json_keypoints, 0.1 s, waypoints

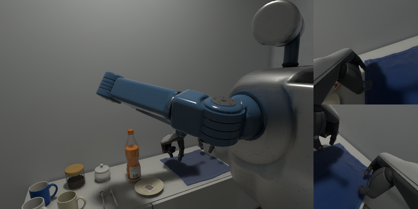R 642 -134 70, 0 9 -100, 97 22 2, 25, tips 21 34 177, 22 99 178, 9 61 105, -14 57 94, -30 55 85. L 642 93 71, 3 -8 -100, -94 -35 0, 24, tips 21 -35 176, 21 -99 178, 9 -61 105, -14 -57 94, -31 -56 85. Camera -350 626 636, 90 -39 -21, -40 -91 -5
{"right": {"points": [642.1, -145.9, 189.6, 620.0, -139.5, 69.7, 663.4, -129.5, 70.5], "thumb": [21.2, 34.3, 176.6], "index": [21.6, 99.0, 178.2], "middle": [8.9, 61.4, 104.9], "ring": [-14.2, 56.7, 93.6], "little": [-30.2, 55.2, 84.5]}, "left": {"points": [639.0, 102.5, 190.1, 621.4, 85.3, 70.6, 662.8, 100.6, 70.5], "thumb": [21.2, -34.7, 176.3], "index": [21.4, -99.1, 177.9], "middle": [8.9, -61.3, 104.7], "ring": [-13.8, -56.9, 94.1], "little": [-30.5, -55.5, 84.8]}}

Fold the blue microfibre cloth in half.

{"right": {"points": [618.0, -151.1, 182.2, 594.6, -137.8, 63.1, 639.4, -134.4, 63.2], "thumb": [21.2, 34.4, 176.6], "index": [21.6, 98.3, 178.0], "middle": [8.8, 61.7, 105.3], "ring": [-14.4, 57.0, 92.7], "little": [-29.6, 55.8, 84.7]}, "left": {"points": [613.7, 108.5, 182.8, 593.8, 90.6, 63.7, 638.2, 96.3, 63.8], "thumb": [21.1, -34.8, 176.3], "index": [20.9, -98.2, 177.7], "middle": [8.8, -61.5, 105.0], "ring": [-13.9, -57.4, 93.5], "little": [-30.3, -55.5, 84.9]}}
